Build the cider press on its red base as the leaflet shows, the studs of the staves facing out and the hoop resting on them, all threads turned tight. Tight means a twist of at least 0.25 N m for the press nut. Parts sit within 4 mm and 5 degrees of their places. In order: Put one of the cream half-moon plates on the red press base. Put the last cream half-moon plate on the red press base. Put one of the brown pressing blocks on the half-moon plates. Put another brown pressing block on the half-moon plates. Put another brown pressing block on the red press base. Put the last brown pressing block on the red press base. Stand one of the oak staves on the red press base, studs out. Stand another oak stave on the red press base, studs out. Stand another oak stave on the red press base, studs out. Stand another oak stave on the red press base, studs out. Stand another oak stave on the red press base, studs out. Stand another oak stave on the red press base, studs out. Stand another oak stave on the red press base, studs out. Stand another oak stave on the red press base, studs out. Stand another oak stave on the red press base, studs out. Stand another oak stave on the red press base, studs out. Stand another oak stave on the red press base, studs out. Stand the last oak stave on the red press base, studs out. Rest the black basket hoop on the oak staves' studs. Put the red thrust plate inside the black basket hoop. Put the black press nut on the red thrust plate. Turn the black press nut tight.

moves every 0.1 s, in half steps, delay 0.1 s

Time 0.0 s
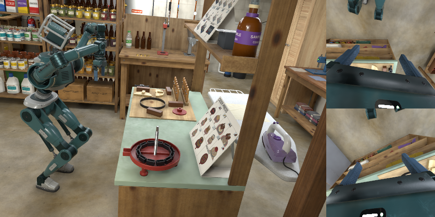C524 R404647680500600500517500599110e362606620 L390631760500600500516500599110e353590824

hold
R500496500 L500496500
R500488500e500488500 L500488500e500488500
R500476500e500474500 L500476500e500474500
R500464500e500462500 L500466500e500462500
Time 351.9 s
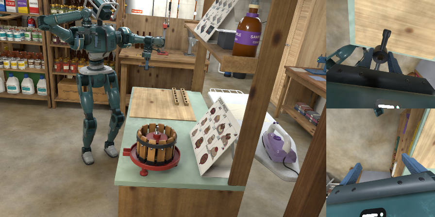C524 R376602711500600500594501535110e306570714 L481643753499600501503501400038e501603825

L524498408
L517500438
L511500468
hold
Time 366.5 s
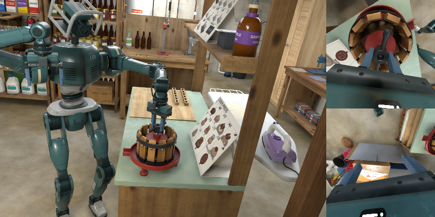C524 R387602510500600500594500535110e317571512 L507652525501600500425500566038e502604601

L503500502500598500500
L502500501500596500500
L502500501500596500500
L502500501498572499500
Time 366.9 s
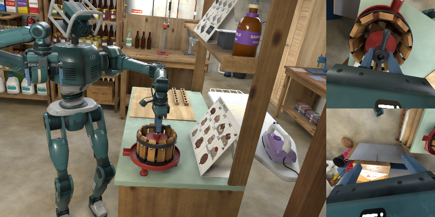C524 R387602510500600500594500535110e317571512 L507652526501600501486499599038e502604601

L502500501498534499500
hold
hold
L500498500500500500500
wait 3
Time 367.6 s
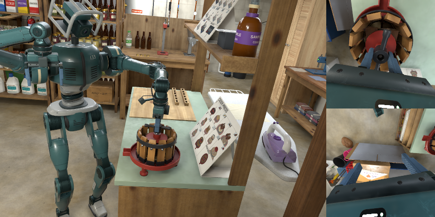C524 R387602510500600500594500535110e317571512 L507652526501600501510499599038e502603601

hold
hold
hold
hold
L500500500500500500512
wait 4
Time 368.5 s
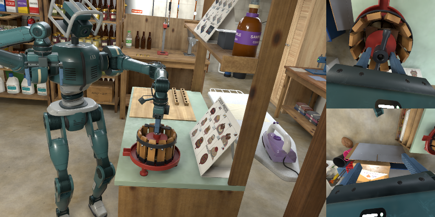C524 R387602510500600500594500535110e317571512 L507652526501600501510499599050e502603601

L500486500
L502466501500500500488
L502462511
L502472524500500500471
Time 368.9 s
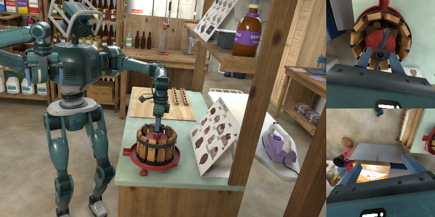C524 R387602510500600500594500535110e317571512 L507648526501600501510499599045e502602601

L508482543500500500500
L511492561500500500478
L514508545
L519526522502500501488
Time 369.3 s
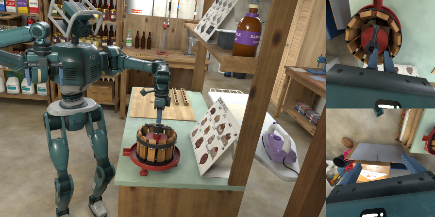C524 R387601510500600500594500535110e317571512 L508644534501600500510500599012e506601608

L522534504
L524534498
L524522488
L527510478
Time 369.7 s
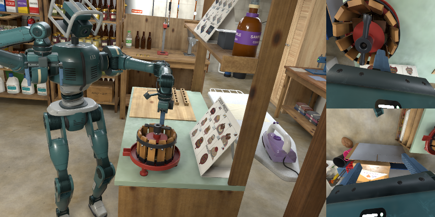C524 R387602510500600500594500535110e317571512 L513650536500600500510500599000e508603611

L526502465
L525500454
L512500444498500499500
L495500436
